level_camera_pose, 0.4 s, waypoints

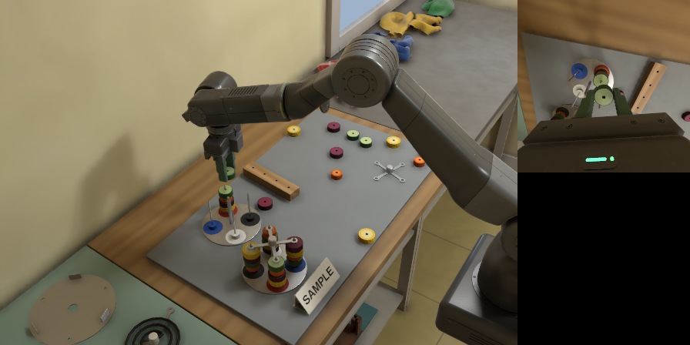R -132 839 1038, 0 100 0, 38 0 93, 35. Base. Camera 983, -4 63 77, 100 6 0
R467710509500600500538500593035 B500500500

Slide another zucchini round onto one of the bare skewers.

R455714494500600500538500593034
